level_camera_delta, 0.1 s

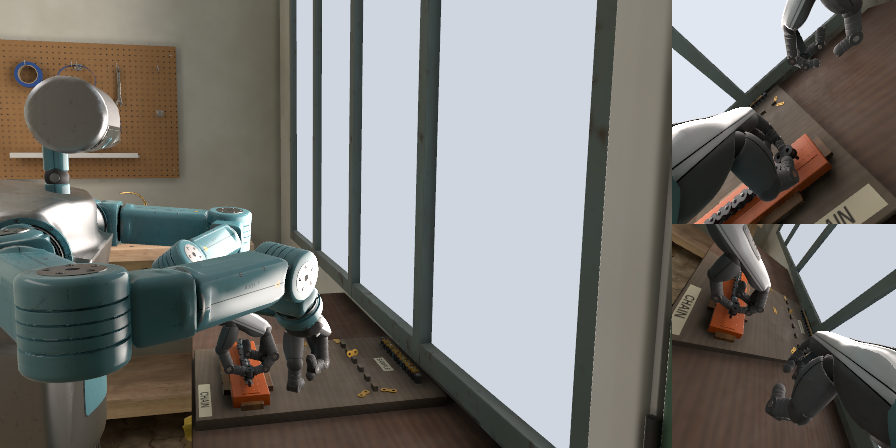R -41 355 840, 0 100 0, 37 0 93, 12, tips 18 28 106, 17 66 108, 6 43 74. L -141 392 967, 6 100 -8, -98 4 -20, 1, tips 18 -34 107, 19 -56 108, 7 -44 63. Base. Camera 445, 0 13 99, 100 -1 0

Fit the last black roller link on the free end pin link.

R500500500t500499500i500500500m499500500 L500506500500500500499t500497498i501504497m500500500 B500500500
